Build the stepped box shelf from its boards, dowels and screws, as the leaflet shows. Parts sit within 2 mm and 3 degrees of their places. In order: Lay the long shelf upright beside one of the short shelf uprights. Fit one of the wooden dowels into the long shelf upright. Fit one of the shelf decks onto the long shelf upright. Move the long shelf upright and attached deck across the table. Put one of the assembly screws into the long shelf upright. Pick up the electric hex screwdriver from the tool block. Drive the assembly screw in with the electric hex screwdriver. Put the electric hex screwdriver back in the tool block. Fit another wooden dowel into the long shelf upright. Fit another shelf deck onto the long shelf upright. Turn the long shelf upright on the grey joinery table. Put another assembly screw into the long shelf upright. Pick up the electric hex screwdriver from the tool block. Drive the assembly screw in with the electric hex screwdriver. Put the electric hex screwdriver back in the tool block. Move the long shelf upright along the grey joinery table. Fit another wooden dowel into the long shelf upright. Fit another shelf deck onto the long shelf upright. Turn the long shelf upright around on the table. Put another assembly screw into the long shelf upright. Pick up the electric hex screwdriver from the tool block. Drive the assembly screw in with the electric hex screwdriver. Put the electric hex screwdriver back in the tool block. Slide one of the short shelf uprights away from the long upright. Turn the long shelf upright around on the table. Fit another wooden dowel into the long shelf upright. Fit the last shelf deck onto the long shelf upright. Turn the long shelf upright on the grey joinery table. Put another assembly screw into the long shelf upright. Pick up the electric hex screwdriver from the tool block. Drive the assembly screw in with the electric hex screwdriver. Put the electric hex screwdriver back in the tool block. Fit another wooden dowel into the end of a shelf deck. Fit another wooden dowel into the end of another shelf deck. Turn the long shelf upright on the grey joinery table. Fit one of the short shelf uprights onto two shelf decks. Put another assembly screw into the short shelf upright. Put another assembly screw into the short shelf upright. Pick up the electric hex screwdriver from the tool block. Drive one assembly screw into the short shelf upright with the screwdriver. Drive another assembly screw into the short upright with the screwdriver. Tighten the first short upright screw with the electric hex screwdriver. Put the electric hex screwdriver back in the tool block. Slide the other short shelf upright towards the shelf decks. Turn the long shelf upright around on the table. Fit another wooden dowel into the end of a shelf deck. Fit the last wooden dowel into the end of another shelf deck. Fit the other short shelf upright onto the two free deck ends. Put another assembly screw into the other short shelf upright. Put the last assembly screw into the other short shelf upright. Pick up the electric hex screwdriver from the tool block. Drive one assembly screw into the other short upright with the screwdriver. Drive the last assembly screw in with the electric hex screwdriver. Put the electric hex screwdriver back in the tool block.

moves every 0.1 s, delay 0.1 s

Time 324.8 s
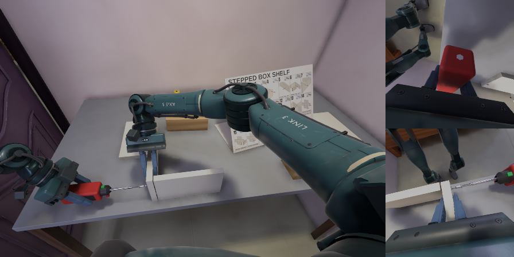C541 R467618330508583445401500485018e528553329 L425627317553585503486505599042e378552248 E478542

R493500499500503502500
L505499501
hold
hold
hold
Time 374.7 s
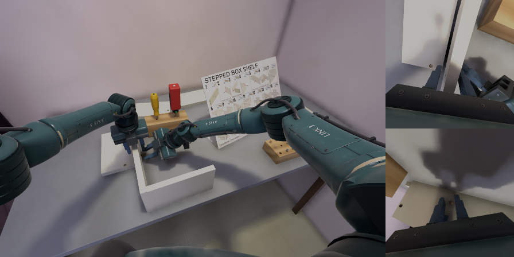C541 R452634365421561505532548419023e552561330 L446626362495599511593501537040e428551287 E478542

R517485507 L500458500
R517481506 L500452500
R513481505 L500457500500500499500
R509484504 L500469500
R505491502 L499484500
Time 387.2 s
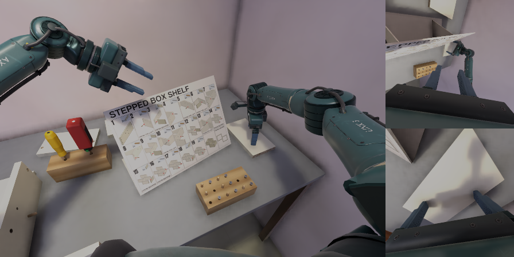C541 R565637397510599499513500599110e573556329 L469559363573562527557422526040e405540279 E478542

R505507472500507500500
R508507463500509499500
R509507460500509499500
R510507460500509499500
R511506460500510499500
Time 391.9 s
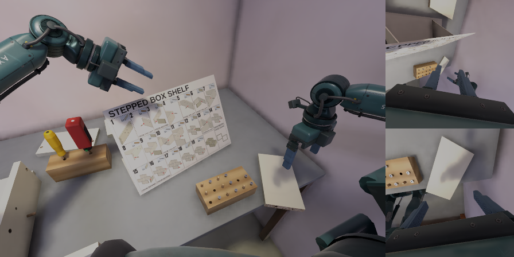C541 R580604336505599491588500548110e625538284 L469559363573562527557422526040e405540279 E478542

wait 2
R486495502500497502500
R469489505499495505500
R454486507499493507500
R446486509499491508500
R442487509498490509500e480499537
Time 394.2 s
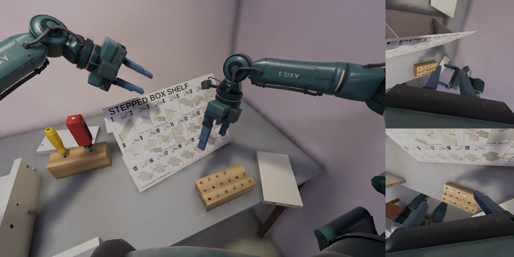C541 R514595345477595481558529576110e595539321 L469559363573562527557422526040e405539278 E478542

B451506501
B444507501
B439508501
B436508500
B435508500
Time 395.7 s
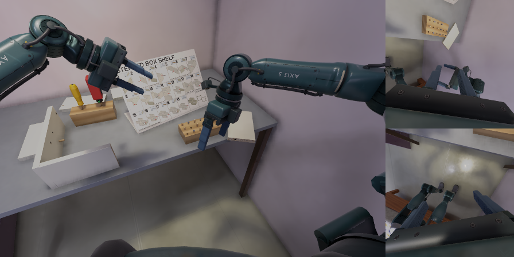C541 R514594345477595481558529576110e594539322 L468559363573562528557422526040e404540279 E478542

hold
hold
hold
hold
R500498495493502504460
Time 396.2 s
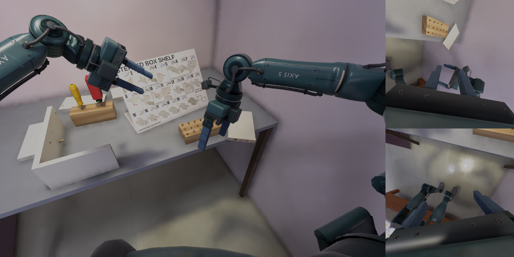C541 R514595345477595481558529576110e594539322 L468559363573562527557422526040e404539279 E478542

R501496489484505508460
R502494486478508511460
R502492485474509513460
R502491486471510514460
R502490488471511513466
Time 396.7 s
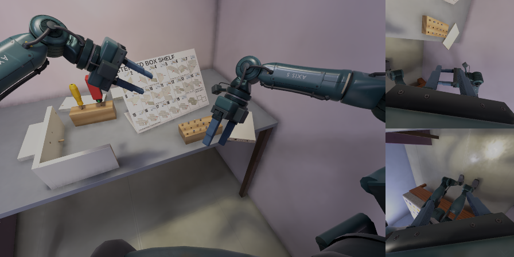C541 R514592340460581457558559557078e598542319 L469559363573562527557422526040e404539279 E478542

R503489491471512512500
R504488493471512511500
R505489496470512511500
R504489499470512510500
R505490502470512510500
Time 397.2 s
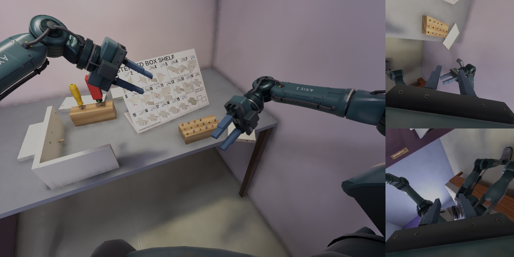C541 R517586335432533434546589496044e601549315 L468559363573562527557422526040e404539279 E478542

R506490505470512509500
R507491508470512509500
R508492509470511508500
R509494511470511508500
R510496514470511508500
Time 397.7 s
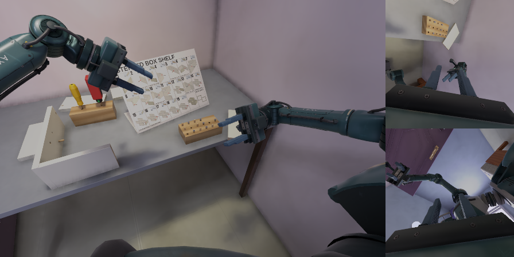C541 R521581339417486446526576440044e603555312 L468559363573562527557422526040e404539279 E478542

R511497516469511507500e504506494
R512499517469511507500
R513501518469511508500
R514503519469511508500
R516505521469511508500
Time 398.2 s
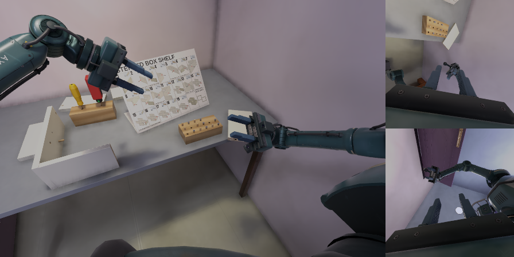C541 R526580347414454478504536407044e606560308 L468559363573562527557422526040e405539279 E478542

R517507521469511508500
R518509521469510508500
R519511521470510508500
R520514521470510509500
R521516520470510510500
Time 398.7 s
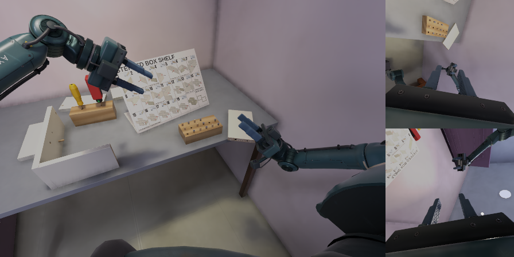C541 R537585360423444530483472405044e610561302 L468559363573562527557422526040e404539279 E478542

R522518519470511510500
R524519518470511511500
R524521517470511512500
R525523515471511512500
R526524513471511512500
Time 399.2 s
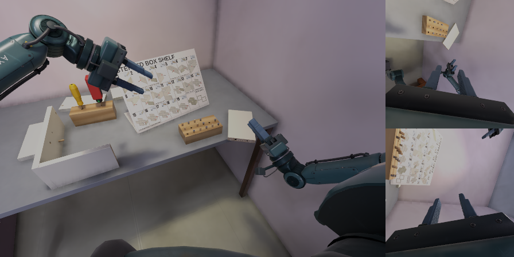C541 R549596370444460572479423440044e614559298 L468559363573562527557422526040e404539279 E478542

R527524512472512513500
R527525509473512514500
R527525507474512514500
R523521504479510511500
R516515502485508508500
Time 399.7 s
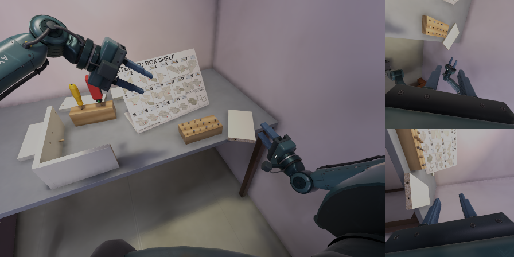C541 R564609375468492594494401489044e618554294 L469559363573562527557422526040e404539279 E478542

R508508501492504505500
R503503501497501502500
hold
hold
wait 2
R500499501
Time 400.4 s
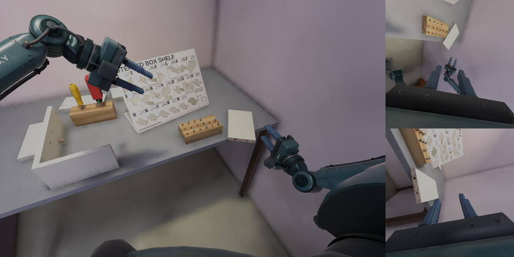C541 R567612375473500596500400500044e619553293 L468559363573562527557422526040e405539279 E478542

hold
hold
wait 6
R498514505500501500500e493510508
R497529510
R496542514
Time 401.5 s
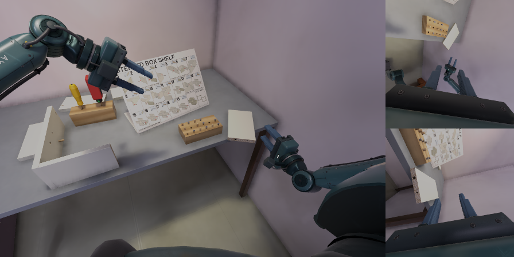C541 R567614377473500596500400500044e618554295 L469559363573562527557422526040e405539279 E478542

R496550516500501500500
R495547519
R495537521500501500500
R494523523
R494511525
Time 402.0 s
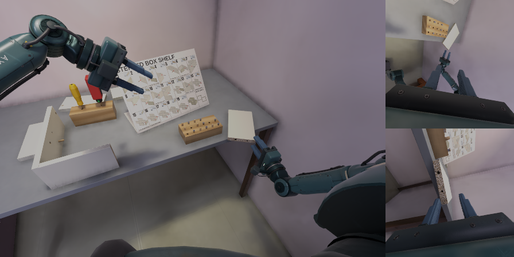C541 R564637386474499597500400499044e604574301 L469559363573562527557422526040e404539279 E478542

R494503525
R494500523e486504511
R495500519
R497500515
R498500508
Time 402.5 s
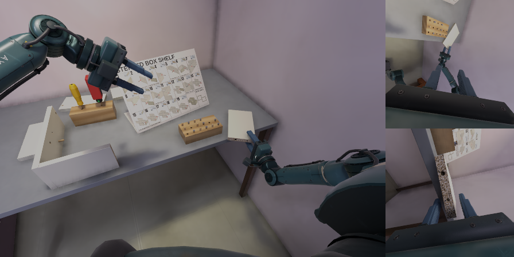C541 R561640398474499597500400499044e595579306 L468559363573562527557422526040e405539279 E478542

hold
R500500500
hold
R500500500500500500460
R500500500500500500460
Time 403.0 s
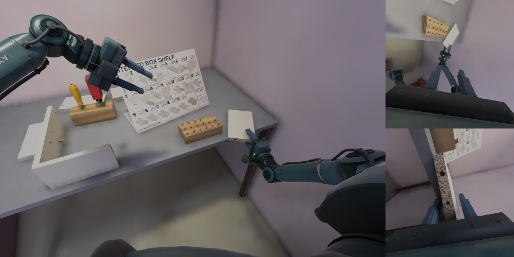C541 R560640401475499597500400499043e594579307 L468559363573562527557422526040e404539279 E478542

R500500500500500500461
hold
hold
hold
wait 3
R503491499
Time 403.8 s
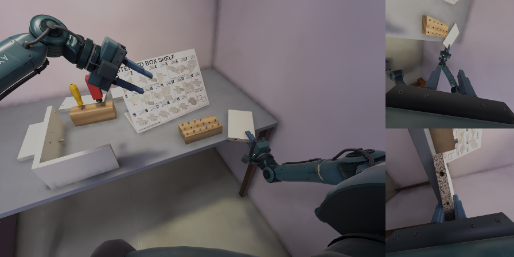C541 R560639401475499597500400499018e594579307 L469559363573562527557422526040e405539279 E478542

R507480499
R512466500
R514459499
R513461499
R511470499
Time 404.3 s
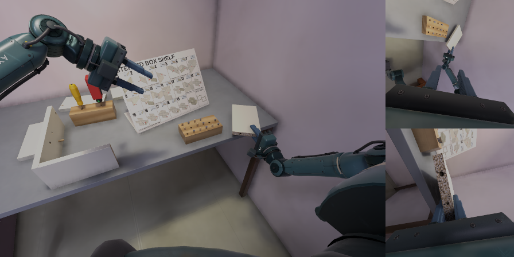C541 R564630400475501597500400501018e604569305 L468559363573562527557422526040e404539279 E478542

R506483500
R502493500
hold
hold
R492492497505494497500 L496501495493496496510
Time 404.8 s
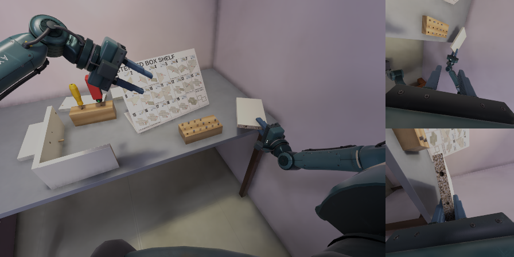C541 R568620400475500597500400500018e609564303 L469559363573562527557422526040e405539279 E478542

R484484493508486492500e503491501 L491502490485492492500
R477477488511481489500e505486500 L488502486479489488500
R472473485513477487500 L487502482475488486500
R470473482515476486500 L487503480473487485500
R470474481515476486500 L488503480472486485500
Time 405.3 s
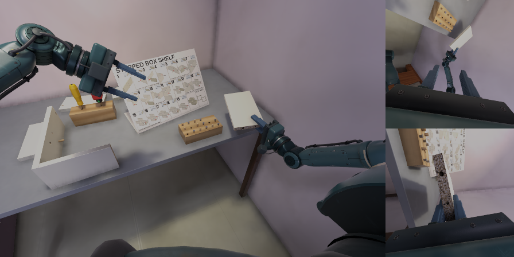C541 R558611395449493585487402484018e610559303 L464560358579557522538426556050e399542275 E478542

R469475481515475486500 L490504480472487485500
R470475480515475486500 L491505480473487485500
R470476480515475487500 L492508482473487486500
R469477479515475487500 L493510485473487486500
R470478480515476487500 L495514489472487485500
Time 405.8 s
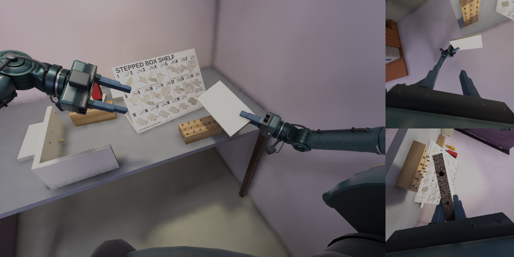C541 R542598384413493549477417449018e612553303 L459563347588543518501460592050e390548266 E478542

R471479480515476487500 L497518492472486485500
R471480481515475487500 L499522496473486485500
R472481482514475487500e489488515 L500524500474487486500
R472482483514476487500e486487518 L501524504479490489500
R473483484514476488500e484487518 L501519505485493492500
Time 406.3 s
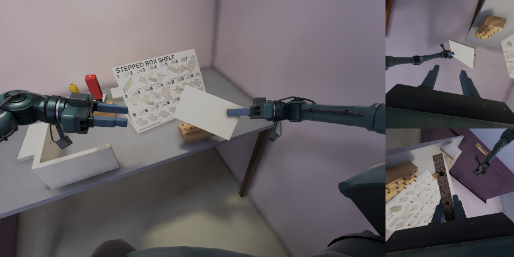C541 R526588373401512505489440421018e609547309 L458573344593528523472513595050e386557259 E478542

R475485485514475488500 L501511503492496495500
R476485488514475487500
R476485491514476487500
R478487493513477488500
R483490495510481491500
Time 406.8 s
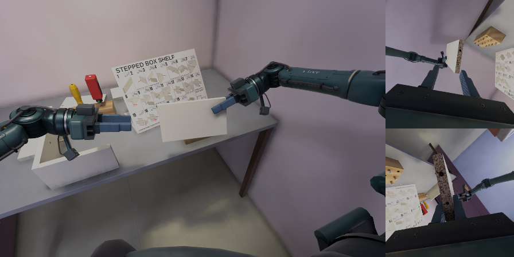C541 R513580365415542467517463409018e597539320 L458578345594524526467529590050e387560258 E478542

R488492497507487494500
R494495498504493497500
hold
hold
hold
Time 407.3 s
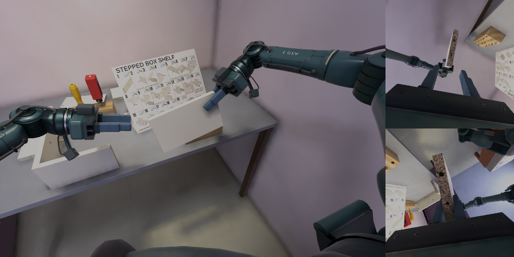C541 R507577364430556456533471410018e588535325 L458578345594524526468529590050e387560258 E478542

R500499500
hold
R500500500
hold
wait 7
L511503503
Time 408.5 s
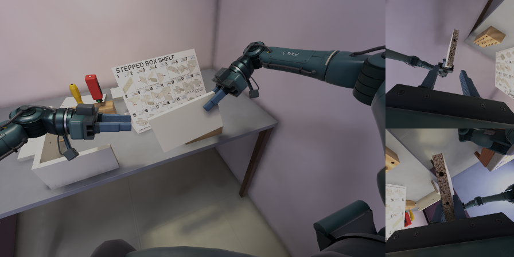C541 R507577364429556457533471410018e588535325 L458578345594524526468529590050e387560258 E478542

L522506506499500500500
L529509508
L529509508
L527508507
L523506506500500499500
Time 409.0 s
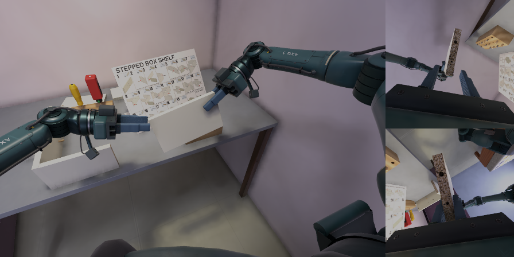C541 R507577364429556457533471410018e588535325 L470582349594524526468530590050e392562264 E478542

L521505506
L518504505
L510502503
L503501500
hold
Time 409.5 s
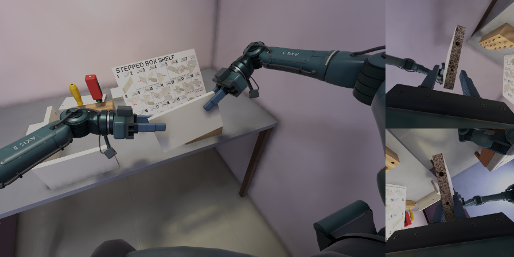C541 R507577364429556457533471410018e588535325 L479584351594523526468530590050e398564268 E478542

hold
L500500500500500500460
L500500500500500500460
L500500500500500500460
L500500500500500500460
hold
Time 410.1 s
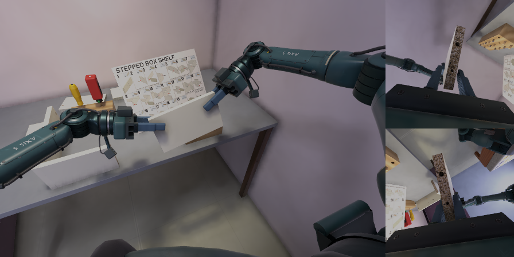C541 R507577364429556457533471410018e588535325 L479584351594523526468530590032e398564268 E478542

hold
R500499499499500501500
hold
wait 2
R500500500499500500527
hold
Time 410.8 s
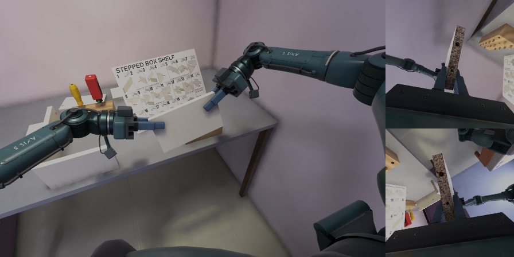C541 R507577364429556457532471410018e588535325 L479584351594523525468530590018e398564268 E478542

hold
R500500499
L500498500500500499500
hold
hold
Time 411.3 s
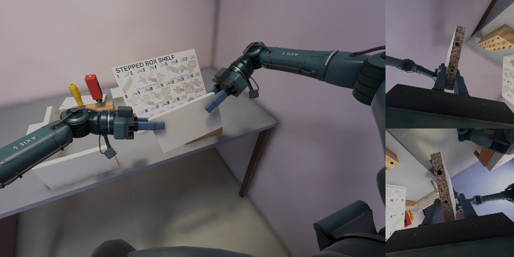C541 R507577364429555456533470410045e588535325 L479585351594524526468530590018e398564268 E478542

hold
R505497503
R514490508
R523482514
R530476518
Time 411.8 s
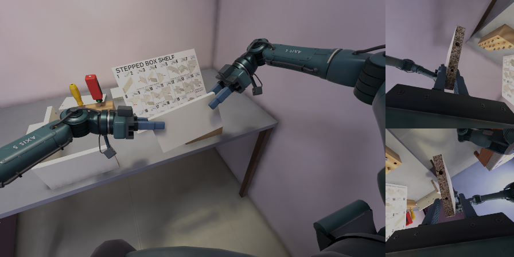C541 R511574366429555456532470410045e588535325 L479584351594524526468530590018e398563268 E478542

R529477517
R524482514
R515488509
hold
hold
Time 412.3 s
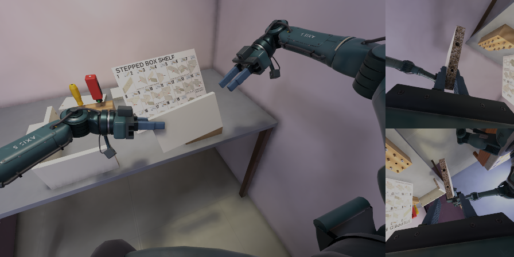C541 R523565373429555456532471410045e587532326 L479584351594524526468530590018e398563268 E478542

hold
R500500500
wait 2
R485506497502499497505 L487504502500503507500
R469512494504499492500 L472511505500507516500
R455515492505499488500e482487507 L458517508499510524500
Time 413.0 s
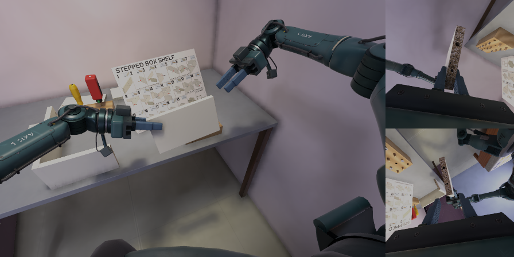C541 R519567373431558457532471410045e586532326 L475586352592532522468528591018e398562269 E478542

R448516491507498485500e474484508 L452523508499512527500
R445516490509498482500 L457521507500510523500
R445515489511498480500 L468517505500507517500
R446514489511498479500 L483510502500504509500
R449514489511498480500 L494503501
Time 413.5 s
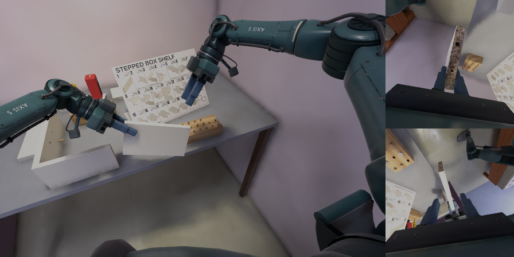C541 R494574367452580464527475407050e570524331 L455595355575566507475518595018e404549277 E478542

R458513492509498484500 L499500500
R470509494506499489500
R485505497503500495500
R495502499
hold
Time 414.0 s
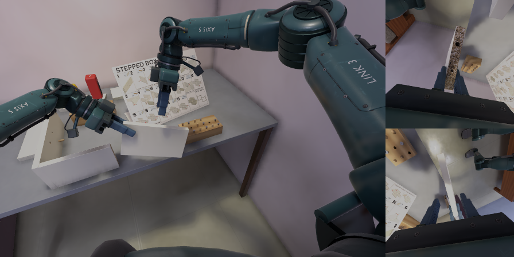C541 R474580363476594476524482405050e548519332 L453596355573568506476518595018e405549278 E478542

hold
hold
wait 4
R498510497
R495521494
R493528492
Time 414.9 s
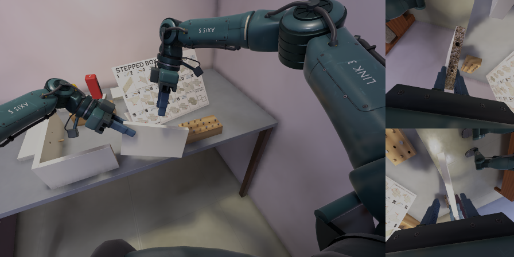C541 R474582363475594476524482405050e548519332 L453596355573568506476518595018e405549278 E478542

R492529492501500500500
R493527492
R494523493
R495520495
R496518496
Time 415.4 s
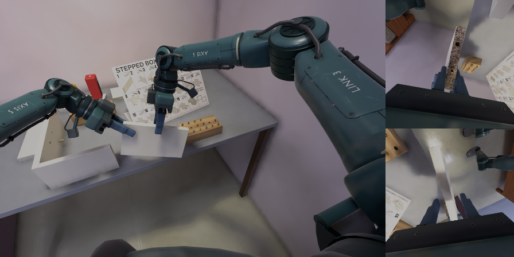C541 R470596359475594476524482405050e545526333 L453596355573568506476518595018e405549278 E478542

R498511497
R499503499
hold
hold
R500500500500500500460
R500500500500500500460
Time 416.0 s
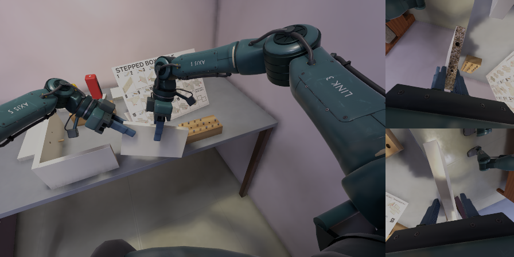C541 R469601358475594477524483405050e544528333 L453596355573568506476518595018e405549278 E478542

R500500500500500500460
R500499499500500500463
hold
hold
hold
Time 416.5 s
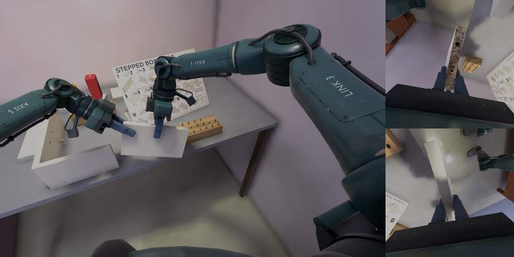C541 R469601358475594477524483405018e544528333 L454596355574568506476518595018e405549278 E478542

hold
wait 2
L500499501500499500527
hold
hold
R500499501 L500501499
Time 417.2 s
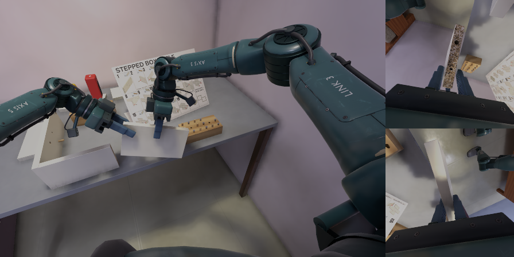C541 R469601358476594477524482405018e544528333 L454596355573568506476518595037e405548278 E478542

hold
hold
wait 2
L495496500
L486487499
L476478498
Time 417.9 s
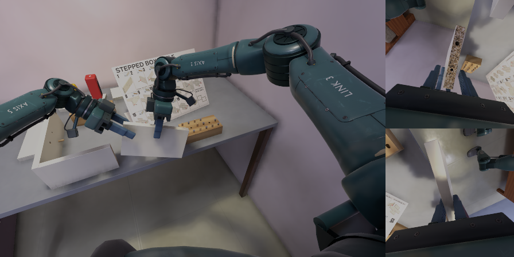C541 R469601358475594477524483405018e544528333 L453596355574567506476518595045e404548278 E478542

L469471497
L469472497
L476477498
L485486499
L494494500
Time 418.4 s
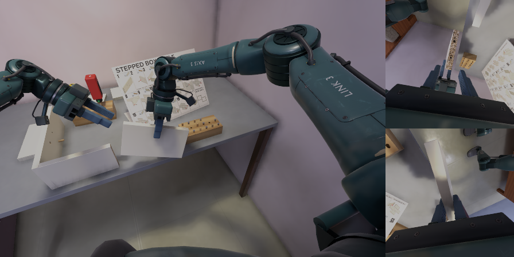C541 R469601358475594477524483405018e544528333 L440584354574567506475518595045e400542275 E478542

hold
hold
hold
R502489499
R505478498
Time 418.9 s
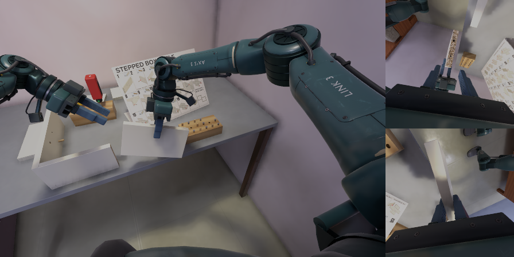C541 R469601358475594477524483405018e544528333 L437581354574567506476518595045e400541276 E478542

R508468497
R511464497
R513470497
R512481497
R507491498
